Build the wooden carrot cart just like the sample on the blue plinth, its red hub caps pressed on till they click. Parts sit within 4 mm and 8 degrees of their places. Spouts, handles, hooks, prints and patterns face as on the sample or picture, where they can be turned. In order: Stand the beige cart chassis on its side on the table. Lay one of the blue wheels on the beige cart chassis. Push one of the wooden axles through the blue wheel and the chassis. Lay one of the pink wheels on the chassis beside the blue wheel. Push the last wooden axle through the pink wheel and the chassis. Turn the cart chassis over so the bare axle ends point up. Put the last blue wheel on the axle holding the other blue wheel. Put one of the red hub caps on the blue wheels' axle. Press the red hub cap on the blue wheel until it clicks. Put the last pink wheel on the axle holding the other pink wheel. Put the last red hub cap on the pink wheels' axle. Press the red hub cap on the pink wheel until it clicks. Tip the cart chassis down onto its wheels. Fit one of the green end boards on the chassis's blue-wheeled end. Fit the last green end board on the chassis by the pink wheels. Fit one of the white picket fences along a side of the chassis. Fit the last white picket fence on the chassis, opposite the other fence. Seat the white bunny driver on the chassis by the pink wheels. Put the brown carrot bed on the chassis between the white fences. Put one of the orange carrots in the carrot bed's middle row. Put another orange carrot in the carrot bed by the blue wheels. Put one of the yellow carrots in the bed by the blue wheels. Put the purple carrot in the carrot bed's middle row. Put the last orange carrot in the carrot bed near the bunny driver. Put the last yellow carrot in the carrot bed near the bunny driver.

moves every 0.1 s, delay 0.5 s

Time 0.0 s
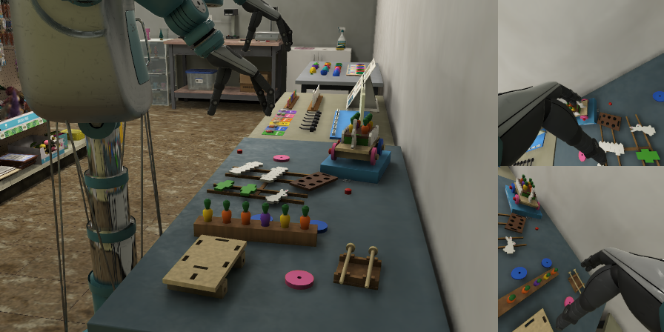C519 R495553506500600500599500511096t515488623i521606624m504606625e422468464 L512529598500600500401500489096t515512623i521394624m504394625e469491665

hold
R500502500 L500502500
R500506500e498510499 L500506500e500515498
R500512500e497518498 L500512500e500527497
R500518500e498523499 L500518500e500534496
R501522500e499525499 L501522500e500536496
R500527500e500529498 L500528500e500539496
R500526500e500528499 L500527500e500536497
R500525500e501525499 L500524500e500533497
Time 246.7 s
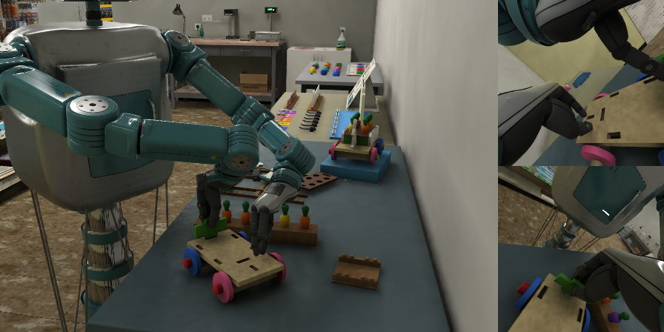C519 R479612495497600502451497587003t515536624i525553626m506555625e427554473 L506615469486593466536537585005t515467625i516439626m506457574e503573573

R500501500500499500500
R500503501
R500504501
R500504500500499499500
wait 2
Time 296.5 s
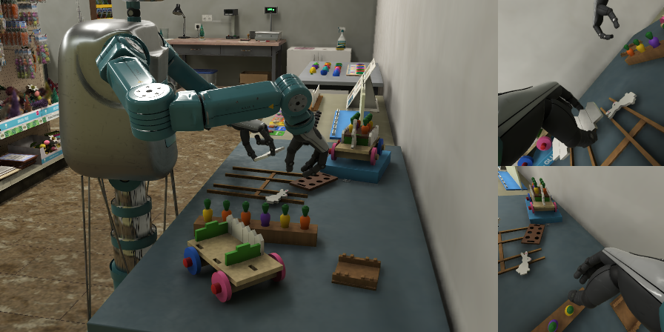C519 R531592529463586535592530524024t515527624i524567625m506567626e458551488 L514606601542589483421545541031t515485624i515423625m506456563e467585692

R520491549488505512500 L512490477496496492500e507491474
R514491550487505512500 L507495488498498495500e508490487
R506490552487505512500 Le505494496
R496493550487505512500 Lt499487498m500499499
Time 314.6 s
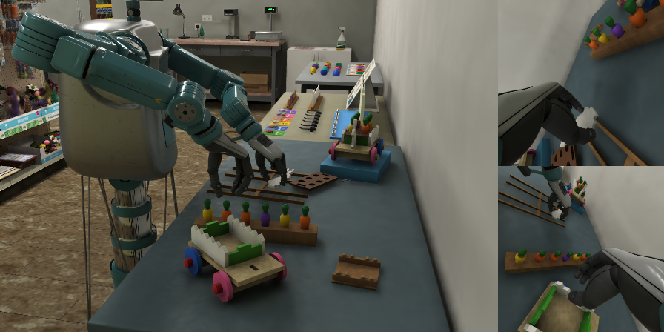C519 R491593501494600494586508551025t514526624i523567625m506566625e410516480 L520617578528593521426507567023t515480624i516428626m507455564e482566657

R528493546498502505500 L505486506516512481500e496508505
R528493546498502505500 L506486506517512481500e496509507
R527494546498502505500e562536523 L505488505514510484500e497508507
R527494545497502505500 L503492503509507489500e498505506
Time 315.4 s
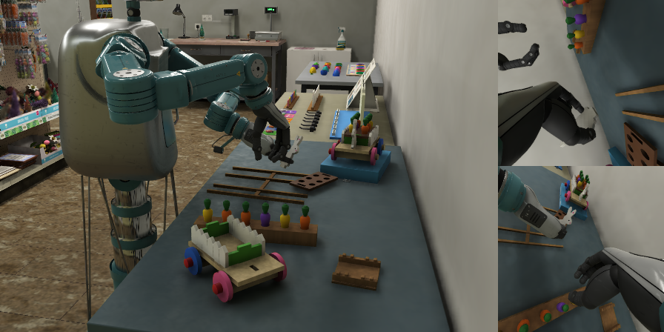C519 R512587537480597490586523545025t514526624i523567625m506566625e445541481 L526604583578551537456501590023t515480624i516428626m507455564e479571659

R526491546498502505500
R526490545497501505500
R524494544498501504500
R521501541498502504500
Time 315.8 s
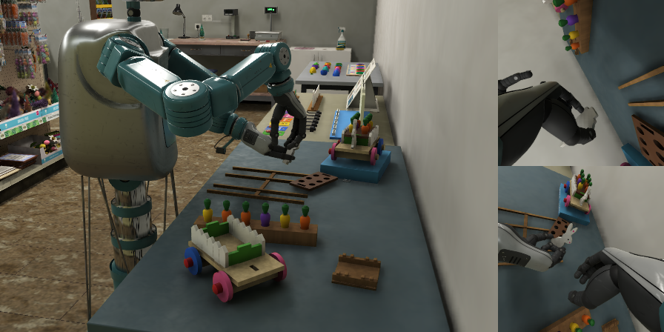C519 R523584556472595487585531542025t514526624i523567625m506566625e469550496 L527602584583542536461498592023t515480624i516428626m507455564e478573660

R513507530
R503511514499501501500 Lt502487498i501511498m500499499
R498511502500500500500 Lt500493499i500506499
hold
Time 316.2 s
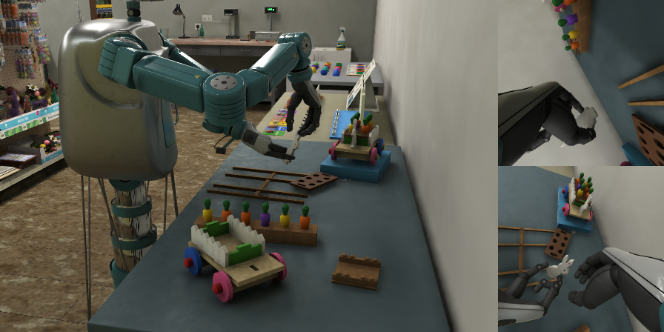C519 R535580578464592484584540538025t514526624i523567625m506566625e490549521 L527602584583541537460498592023t515480624i516428626m507455564e478573660

Lt499504502i499496502m500502511
Lt499502502i499496503
Lt499500502i499498502
Lt500496501i500503501
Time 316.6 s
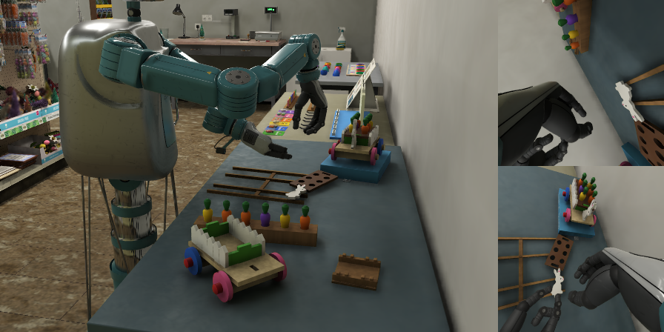C519 R537583586461590483583543536025t514526624i523567625m506566625e493549530 L526602584583542537460498592005t516468622i517440623m507455563e478573660

R500500500 Lt500494500i500505500
Lt500494500i500506500
Lt500494500i501506500
R500500495 L501501499499499502500t500506500i499495500
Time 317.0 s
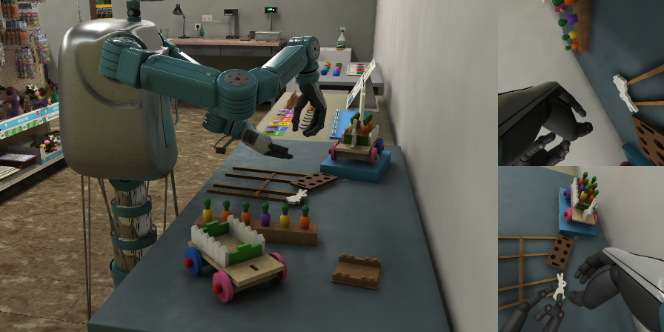C519 R537584585461591483583542536025t514526624i523567625m506566625e493549529 L526602584583542537461498592006t515468624i516438625m507457573e478573660

R501500485 L502503499496497506500t500513499i499487499e495507499
R502500472 L504506498492495510500t500515499i499485499
R502500460 L506510497489493514500t500510500
R502500453 L508511496486492517500e499501496
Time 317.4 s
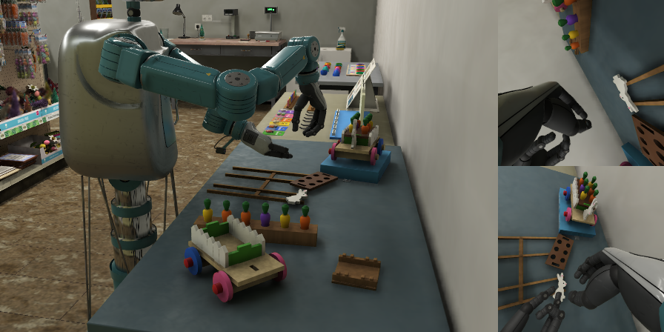C519 R537584585461591483583542536025t514526624i523567625m506566625e493549529 L526602584583542537461498592000t515462625i516444626m507457574e478573660

R502500450 L508512497486491519500e504493498
R503500451 L509511497486491518500e508487499
R503500451 L509512497486492518500e509485500
R502501457 L509512497485492518500e509485502
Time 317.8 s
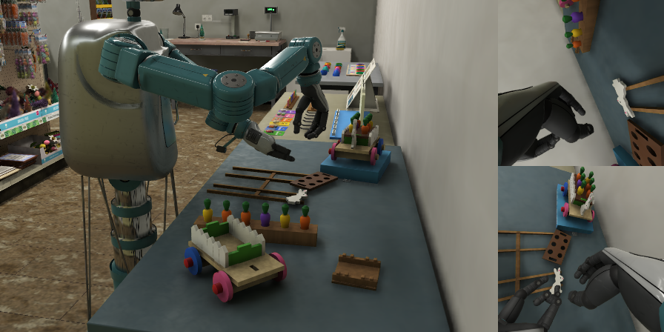C519 R538584575461591483583542536025t514526624i523567625m506566625e490550522 L528605583574556537454501589016t515475624i515431625m507457574e476576659

R501500470 L509512498486491518500e509485502
R501500485 L509513499486491518500e508487502
R501500495 L509513499486491519500e506489502
L509513499486492519500e504492501
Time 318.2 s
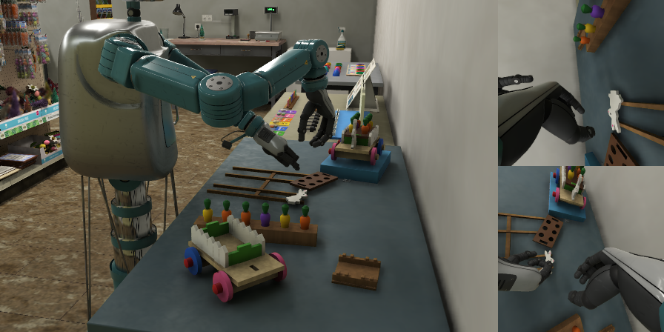C519 R539584557461591483583542537025t514526624i523567625m506566625e485549513 L530610582555577532444505583019t515477625i515430625m507457574e478573658

L509513498486492518500e502495500
R500500500 L508511498487492515500e501498499
L505508499491494511500e501498499
L502505500495497506500e501498500
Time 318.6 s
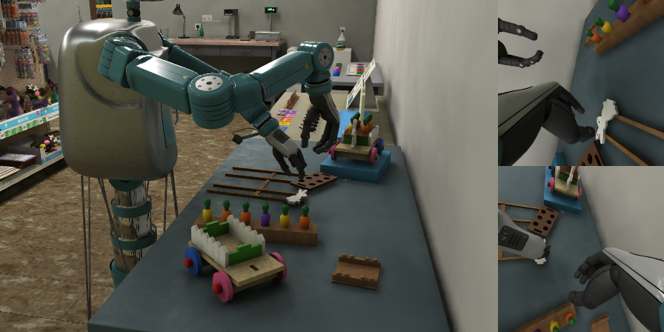C519 R540584546461591483583542537025t514526624i523567625m506566625e481548506 L533616580528594520432505573019t515477625i515430625m507457574e482567659

L501502500
hold
hold
hold
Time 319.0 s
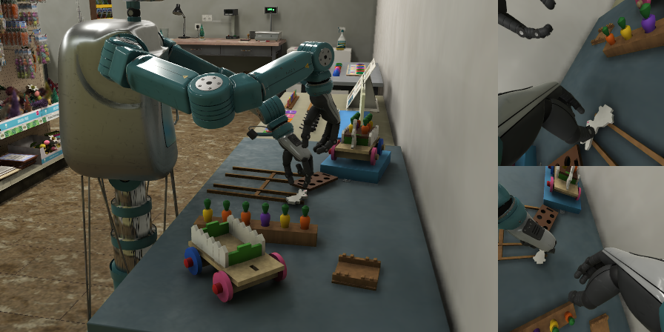C519 R540584545461591483583542536025t514526624i523567625m506566625e481548506 L535622579502600501423501563019t515477625i515430625m507457574e483564658

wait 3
L500507500
L500514500
L500518500
L500517500
L500513500
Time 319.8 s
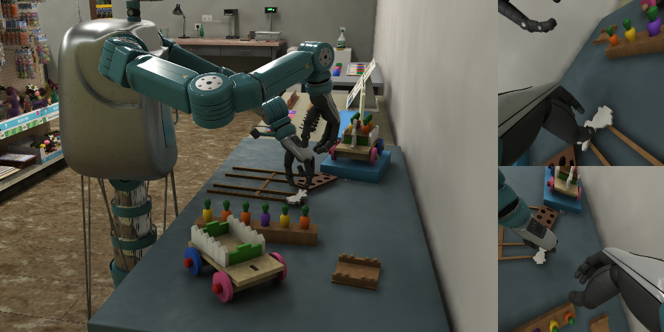C519 R540584545461591483583542536025t514526624i523567625m506566625e481548506 L536622579500600500422500563019t515477625i515430625m507457574e483564658

L500508500
L500503500
hold
Lt500496500i500502500
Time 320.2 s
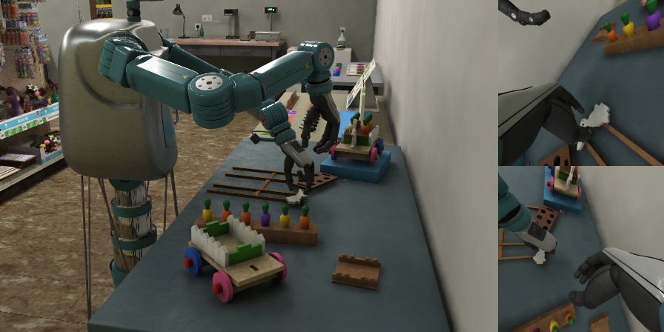C519 R540584545461591483583542536025t514526624i523567625m506566625e481548506 L536628579500600500422500563019t515477625i515430625m507457574e481567656

Lt500494500i500504500
Lt500494500
Lt500495500i500504500
Lt500495500i500504500
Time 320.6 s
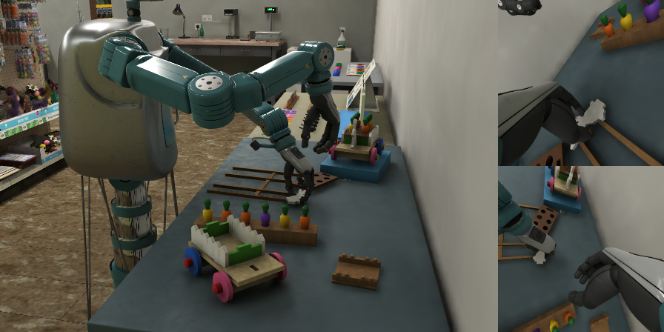C519 R540584545461591483583542536025t514526624i523567625m506566625e481548506 L536631579500600500422500563019t515477625i515430625m507457574e481567656

Lt500496500i500504500
Lt500495500i500504500
Lt500497499i500503499
Lt501491497i502508498m500500498
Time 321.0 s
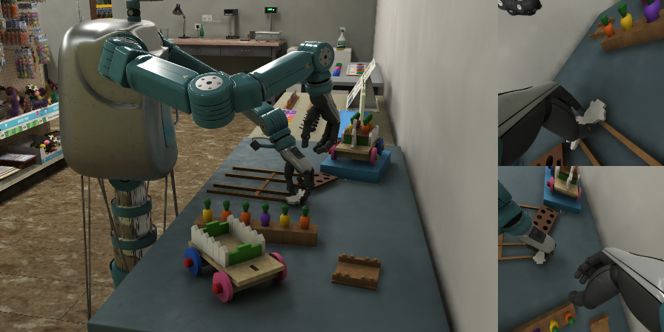C519 R540584545461591483583542536025t514526624i523567625m506566625e481548506 L536631579500600500422500563011t515471625i515433625m507457574e481567656

Lt501486495i502514496m500500497
Lt501485495i502514495m500500497
Lt501485495i502515495m500500497
Lm500500497
Lm500500497
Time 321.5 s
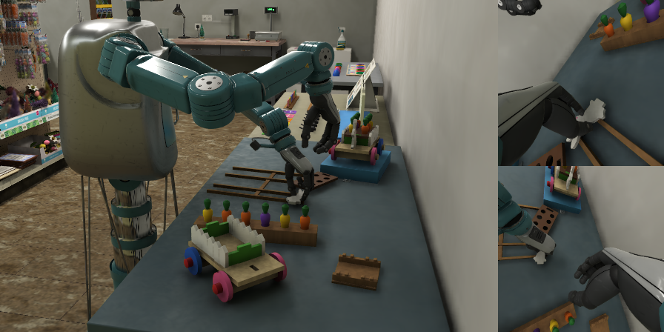C519 R540584545461591483583542536025t514526624i523567625m506566625e481548506 L536631579500600500422500563006t515468625i515436625m507457574e481567656

Lm500500497
hold
R500499506500499500500 L500496500m500500497
R499498517500498500500 L500490500
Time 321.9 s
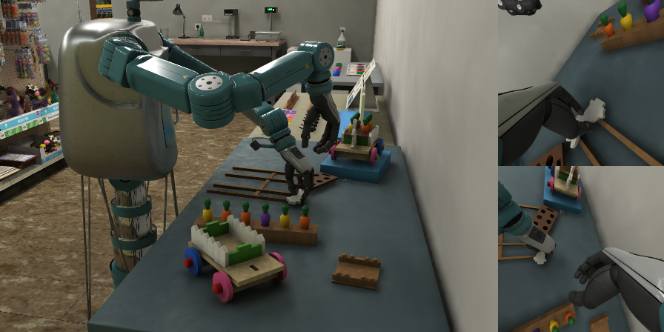C519 R540584545461591483583542536025t514526624i523567625m506566625e481548506 L536631579500600500422500563004t515466624i515437625m507456570e481567656

R499497531500496500500 L499482506504502497500
R499496542500495500500 L496475514510504493500m500499498
R499496549500494500500 L494473521515506489500
R498495551500494500500 L493475525519507487500
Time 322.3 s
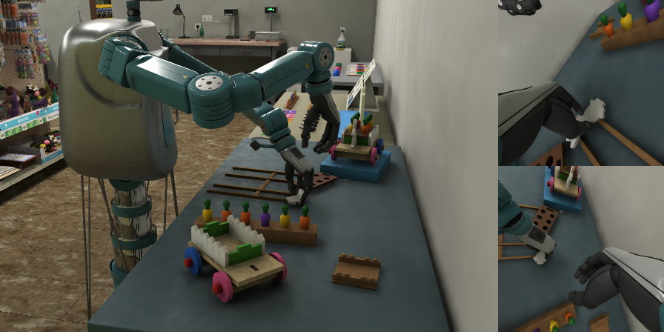C519 R540584546461591483583542537025t514526624i523567625m506566625e481548507 L536630579500600500422500563004t515466624i515437625m507456566e481567656

R498495551500494500500 L492478527521508486500
R498496550500494500500 L492479528521508485500
R499496551500493500500e515494534 L492480528521508485500e505490513
R499495551500493500500 L492480528521508485500
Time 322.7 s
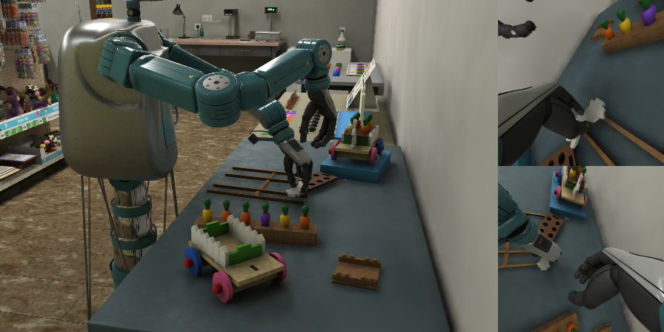C519 R539583559462591481581542541025t514526624i523567625m506566625e487549515 L535622583507599509425500566004t515466624i515437625m507456564e484563662

R498495551500494500500 L492481529521508485500
R498495550500494500500 L493480529521508485500
R498495550501494499500 L492481529521508486500
R498496550501493499500 L492482529521508486500
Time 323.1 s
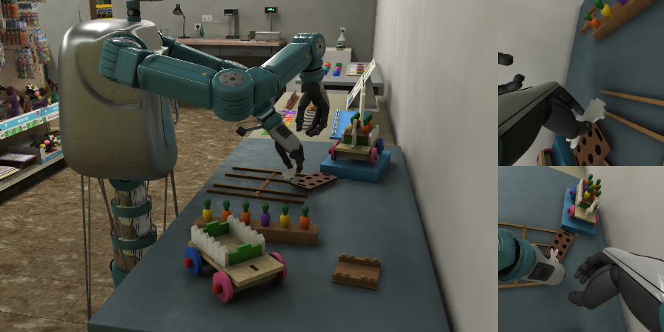C519 R538581581464590477576543548025t514526624i523567625m506566625e493547530 L532612595530589535432494573005t515466624i515437625m507455563e487557668

R497500548500494500500 L494485525518507488500
R495507544500494500500 L496489517513504491500
R494512531 L498494509507502495500
R494514512501498500500
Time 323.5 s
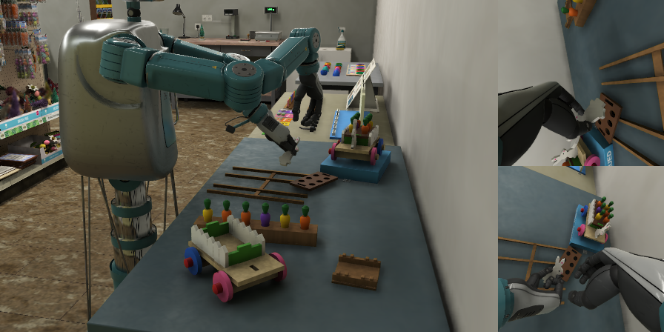C519 R538579602466590474571543555025t514526624i523567625m506566625e498545547 L530603608553566553439485578005t515466624i515437625m507455563e489551673

R496511500
hold
hold
R500501500
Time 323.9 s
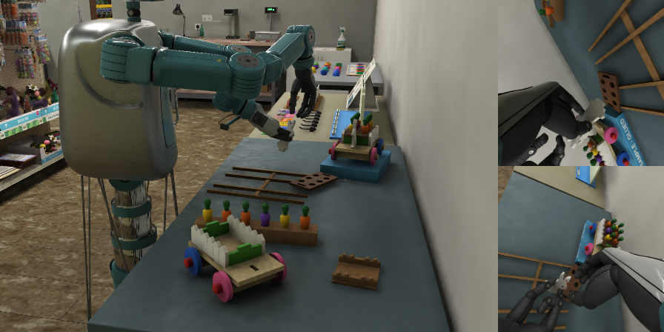C519 R536580622469590471566543562025t514526624i523567625m506566625e497543562 L528596618567543561443477579005t515466624i515437625m507455563e490547676

hold
hold
hold
hold
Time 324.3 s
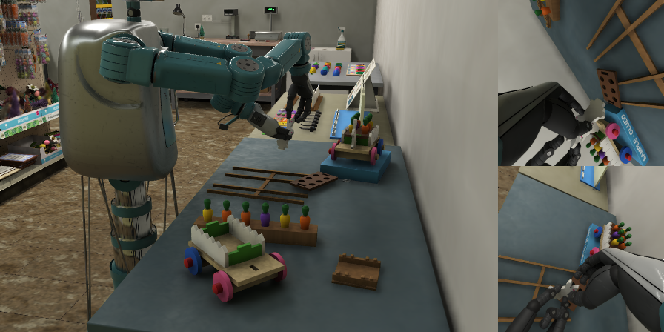C519 R534583623469591471566542563025t514526624i523567625m506566625e497545561 L528596618567542561443476579005t515466624i515437625m507455563e490547676

R499502499
R498505497
R497509496
R496512495
R495514495
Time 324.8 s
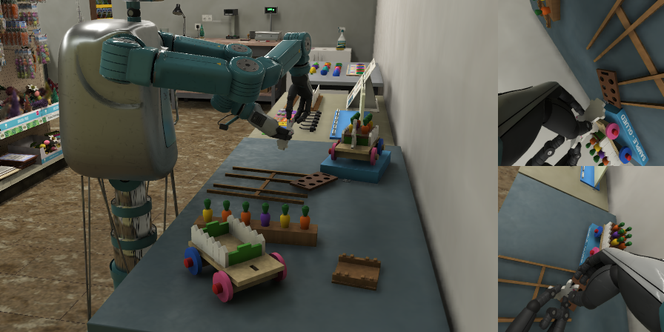C519 R534584623469591471566542563025t514526624i523567625m506566625e497546561 L528596618567542561443476579005t515466624i515437625m507455563e490547676

R495514496
R497510497e500503495
R498506498
hold
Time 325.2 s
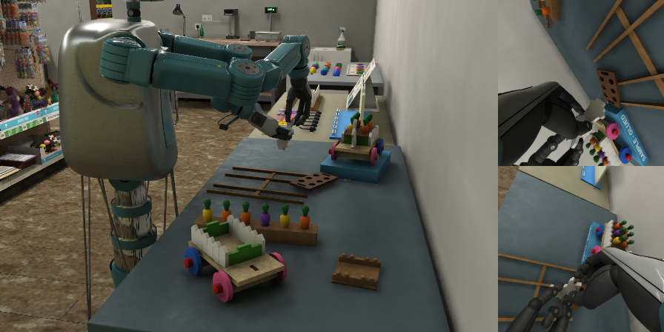C519 R534586621469591471566542562025t514526624i523567625m506566625e497547560 L528596618567542561443476579005t515466624i515437625m507455563e490547676

hold
hold
Rt501505500i500497500m500495500
hold
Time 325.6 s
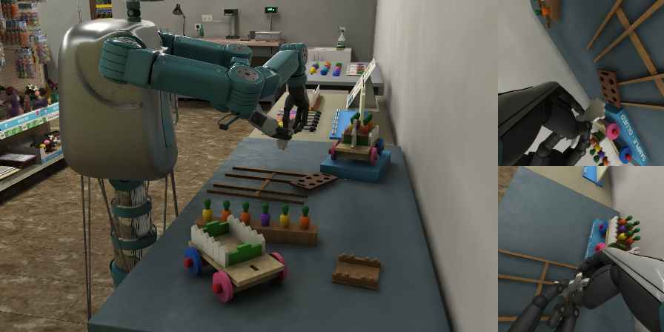C519 R532591620469591471566542562025t514526624i523567625m506566625e497550556 L528596618567542561443476579005t515466624i515437625m507455563e490547676

Rm500495500
Rt500503500i500497500m500495500
Rt500503500m500495500
Rt500503500i500497500m500495500
Rt500503501i500497501m500495500
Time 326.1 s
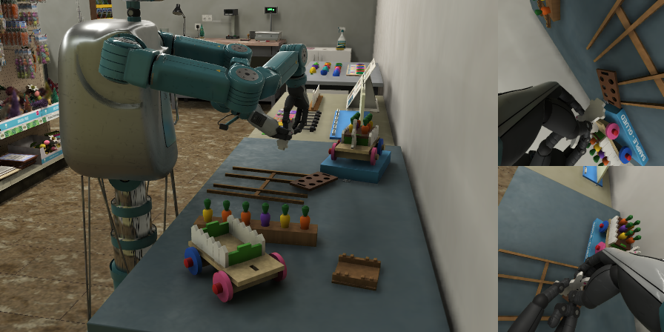C519 R532592619469591471566542563019t515530624i523565625m506563625e496551556 L528596618567542561443476579005t515466624i515437625m507455563e490547676

Rt500503501i500497501m500501500
Rt500505500i500496500
Rt500507499i500494499
Rt500505500i500494500
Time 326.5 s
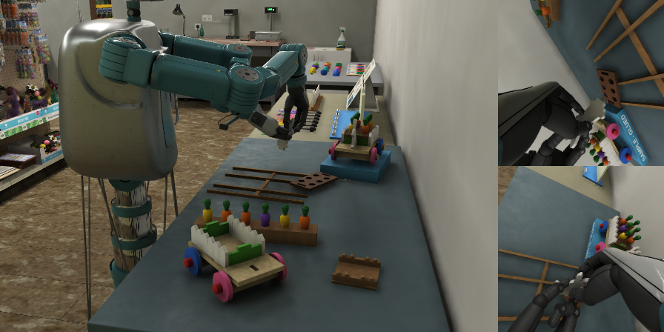C519 R532592620469591471566542563011t515534624i523562625m506557626e497551556 L528596618567542561443476579005t515466624i515437625m507455563e490547676

Rt500503499i500499500m500498499
Rt501508497i499497498m500495498
Rt501513495i499495497m500493497
Rt501514495i499493497
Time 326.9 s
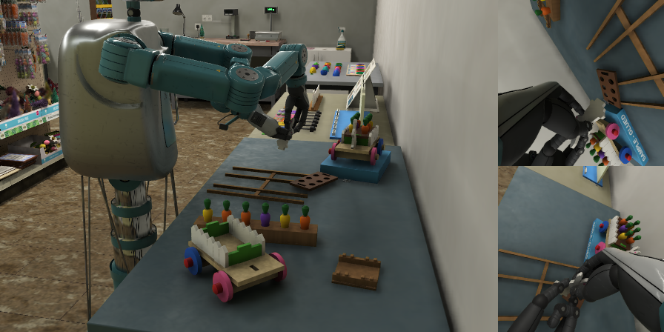C519 R532592620469591471566542563006t515537625i524558626m506559626e497551556 L528596618567542561443476579005t515466624i515437625m507455563e490547676

Rm500493497
hold
hold
Lt501493498i501508498
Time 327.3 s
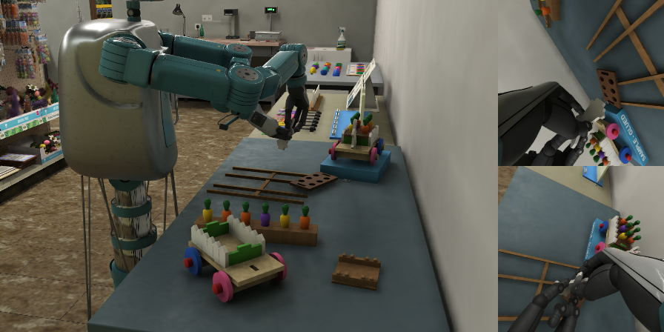C519 R532592619469591471566542562004t516539625i524557625m506557625e497551556 L528596618567542561443476579005t515466624i515437625m507455563e490547676

Lt500501500i500501500
Li500499500
Lt500501500i500498500
Lt500501500i500498500
Lt500502500i500497500
Lt500509500i500493500m500501504
Lt500509500m500501507
Lt500506500i500497500m500501507
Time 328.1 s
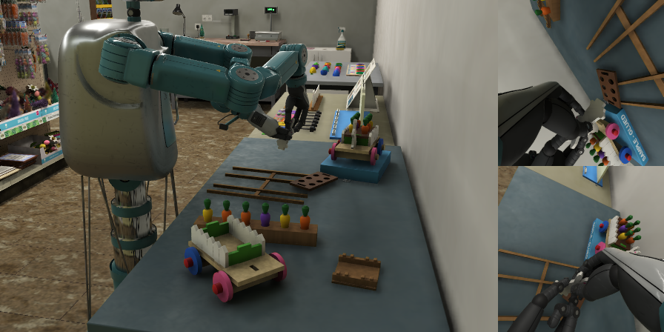C519 R532592620469591471566542563003t516539624i524557625m507557625e497551556 L528596618567542561443476579007t515468624i515436625m507455563e490547676

Li500501500m499500506
Li500501500m499500504
hold
R502501502 L497498497m500500502
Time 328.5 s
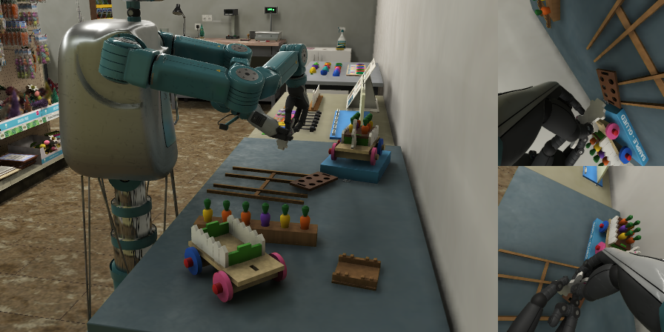C519 R532592620469591471566542563003t516539624i524557625m507557625e497551556 L528596618567542561443476579015t515473624i515430625m507456565e490547676

R505503505 L491495492
R507505507 L487492489e501496487
R508505507500501499500t502513495i498493498 L486491488e501495486
R506504505 L489493490
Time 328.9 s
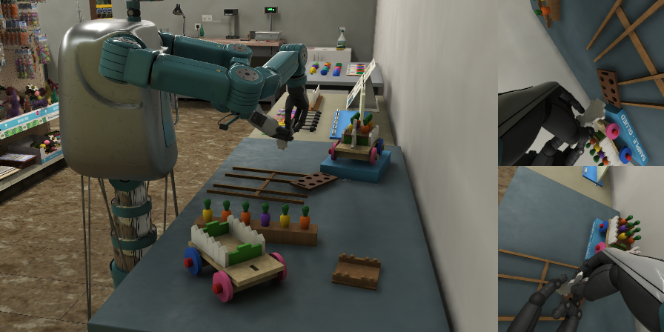C519 R532592620469591471566542563003t516539624i524557625m507557625e497551556 L528596618567542561443476579019t515477624i515429625m506457573e490547676

hold
hold
hold
R506497500
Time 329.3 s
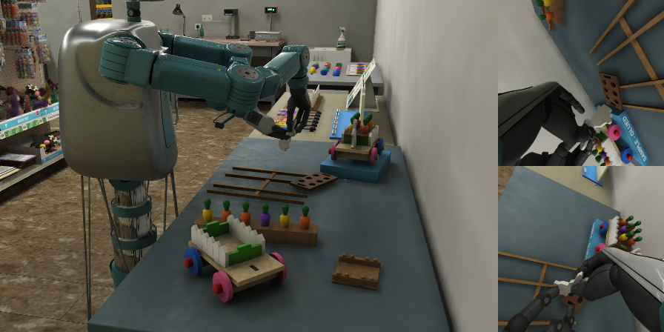C519 R534593622469591471566542562003t516539624i524557625m507557625e496550560 L523593614567542561443476579019t515477624i515429625m506457574e490545672

R511493501500499500500 L500500500
R515488499501498499500
R517485494503496498500
R514485481508492495500
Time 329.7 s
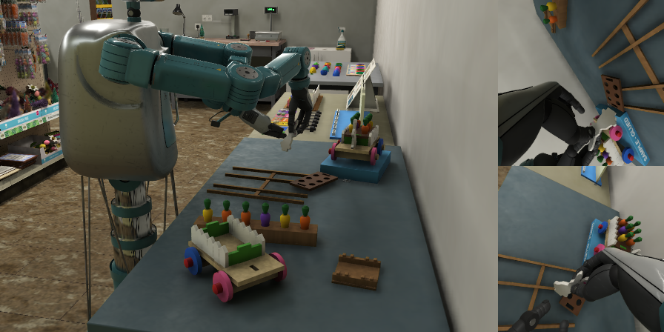C519 R535594623469591471566542562003t516539624i524557626m507557625e496550561 L522592613567542561443476579019t515477624i515429625m506457574e490545670

R508487469512488492500 L500500501
R503489463513486490500 L499497507
R500490462513485490500 L498494517
R500490464514485490500 L498491528
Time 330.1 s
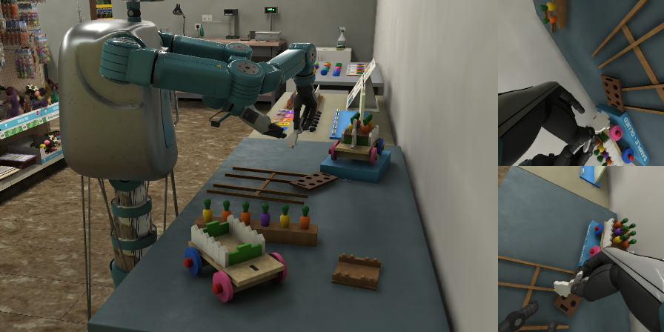C519 R541589622471592472565540565003t516539624i524557626m507557625e497547562 L522592613567542561443476579019t515477624i515429625m506457574e490545670

R500491465513485491500 L497489535
R501493473510489493500 L497487537
R501496484506494496500e492501481 L497488535e496487534
R500498494502497499500 L498491527
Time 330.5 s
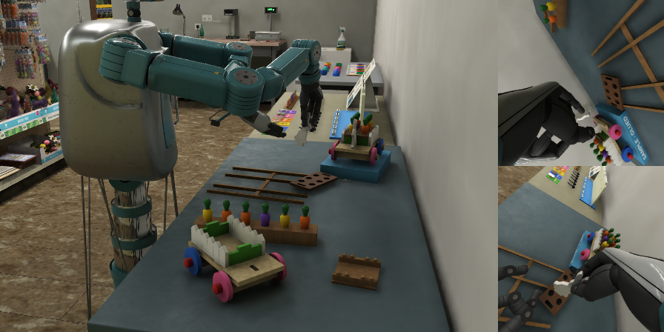C519 R544585608488598485554519582003t516539624i524557626m507557625e495552541 L522591616567542561443476579019t515477624i515429625m506457574e490544674

L498495516
L499498507
hold
hold
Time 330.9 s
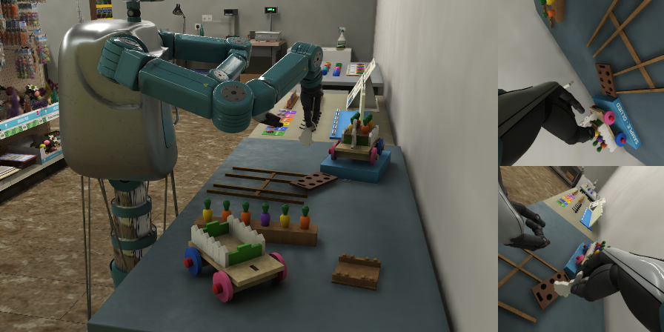C519 R544582598500600499542501591003t516539624i524557625m507557625e491556528 L520587629567542561444476579019t515477624i515429625m506457574e490542685

hold
B500497497
B500489489
B499478478
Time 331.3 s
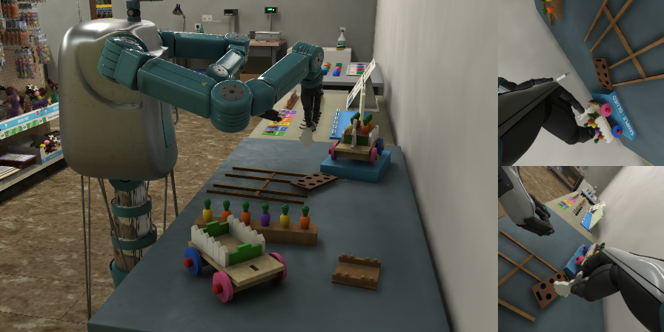C519 R544582597500600500540500591003t516539624i524557626m507557625e490555526 L520585635567542561443476579019t515477624i515429625m506457574e488539693

B499467467
B498457457
B497449449
B497442443
B496438438
